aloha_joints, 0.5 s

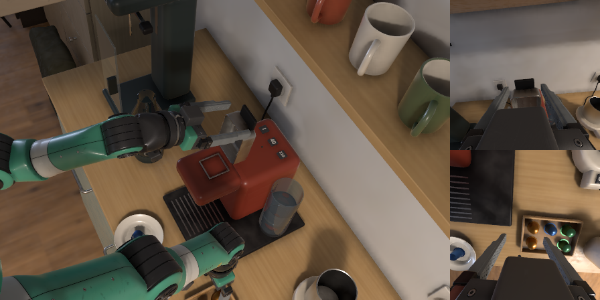R joints -12 39 16 0 -55 12, 380 -117 72, 0 0 -100, 0 -100 0, 80. L joints -23 8 107 -28 -50 28, 506 82 382, 94 0 -34, 0 -100 0, 68. Torso joints 607. Base. Camera 135 -366 1146, 35 43 -83, 87 -49 11
[-0.399, 0.134, 1.865, -0.495, -0.865, 0.481, 0.85, -0.215, 0.676, 0.282, 0.000, -0.958, 0.215, 1.00, 0.607, 0.000, 0.000, 0.000]

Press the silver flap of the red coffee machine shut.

[-0.359, 0.230, 1.698, -0.480, -0.787, 0.481, 0.85, -0.215, 0.676, 0.283, 0.000, -0.959, 0.215, 1.00, 0.607, 0.000, 0.000, 0.000]
